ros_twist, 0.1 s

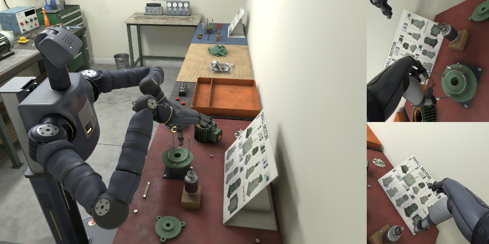R 541 -131 309, 34 6 -94, 87 35 34, 96, tips 15 -12 123, 21 106 124, 4 106 125, -13 107 122, -28 104 102. L 464 59 199, 21 20 -96, -75 66 -3, 17, tips 16 -21 107, 18 -61 109, 6 -45 64, -10 -43 57, -22 -41 52. Base. Camera 513 -932 873, -1 84 -54, 100 1 -1

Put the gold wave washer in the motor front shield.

right_twist: {linear: {x: 0.000, y: 0.000, z: 0.000}, angular: {x: 0.00, y: 0.00, z: 0.00}}
right_gripper: {position: 0.096}
right_thumb: {thumb_x: 0.000, thumb_y: 0.000, thumb_z: 0.000}
right_index: {index_x: 0.000, index_y: 0.000, index_z: 0.000}
right_middle: {middle_x: 0.000, middle_y: 0.000, middle_z: 0.000}
right_ring: {ring_x: 0.000, ring_y: 0.000, ring_z: 0.000}
right_little: {little_x: 0.000, little_y: 0.000, little_z: 0.000}
left_twist: {linear: {x: 0.023, y: -0.030, z: 0.008}, angular: {x: 0.05, y: -0.10, z: 0.06}}
left_gripper: {position: 0.002}
left_thumb: {thumb_x: 0.000, thumb_y: 0.000, thumb_z: 0.000}
left_index: {index_x: 0.000, index_y: 0.000, index_z: 0.000}
left_middle: {middle_x: 0.000, middle_y: 0.000, middle_z: 0.000}
left_ring: {ring_x: 0.000, ring_y: 0.000, ring_z: 0.000}
left_little: {little_x: 0.000, little_y: 0.000, little_z: 0.000}
cmd_vel: {linear: {x: 0.000, y: 0.000}, angular: {z: 0.00}}
